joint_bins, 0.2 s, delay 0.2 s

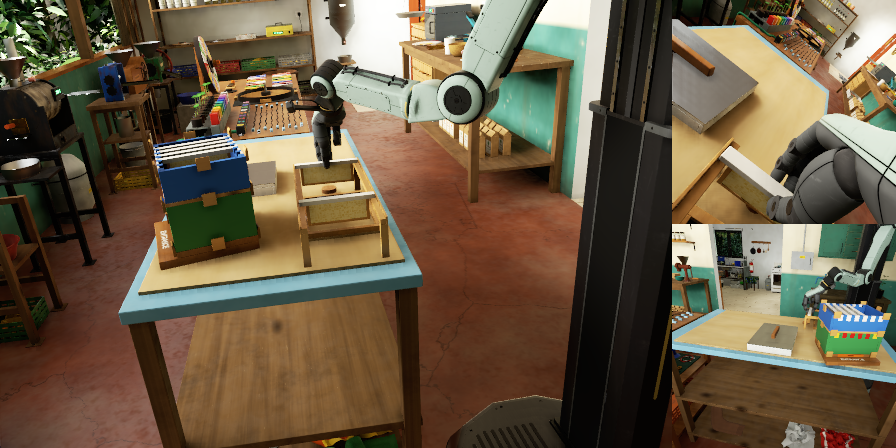R joints 44 19 81 -27 -76 49, 461 -478 973, 0 0 -100, -4 -100 0, 13, tips 20 40 149, 31 72 150, 8 71 150, -13 49 72. Torso joints 836. Base. Camera 593 923 1403, -9 -91 -40, -99 14 -8

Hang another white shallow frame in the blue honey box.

128 129 135 129 121 124 1 128 129 128 128 128 128 128 128 128 128 128 128 128 128 128 128
